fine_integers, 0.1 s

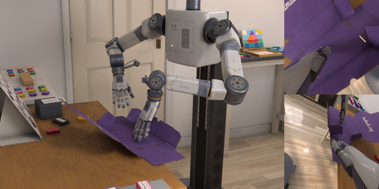R 361 -156 879, -15 2 -99, 58 81 -7, 30, tips 55 104 75, 27 144 97, 5 153 102, -17 142 101, -40 123 85. L 465 189 871, -53 5 -84, -82 23 53, 30, tips 55 -104 75, 27 -144 96, 4 -153 102, -18 -145 98, -40 -120 88. Base. Camera 1541 1381 1493, -62 -73 -28, -77 64 0
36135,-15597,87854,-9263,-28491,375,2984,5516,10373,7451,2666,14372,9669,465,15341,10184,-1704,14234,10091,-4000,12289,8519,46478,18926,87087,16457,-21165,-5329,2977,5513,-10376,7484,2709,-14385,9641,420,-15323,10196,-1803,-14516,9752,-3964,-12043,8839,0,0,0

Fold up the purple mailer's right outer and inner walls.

33316,-18323,85499,-11183,-28261,736,3018,5506,10387,7475,2666,14378,9622,485,15352,10173,-1788,14515,9625,-4007,12286,8523,45707,19277,85994,16069,-20512,-6141,1468,5555,-10375,7408,2716,-14383,9644,286,-13189,12024,-1811,-14514,9755,-4026,-12281,8518,0,-4,-3
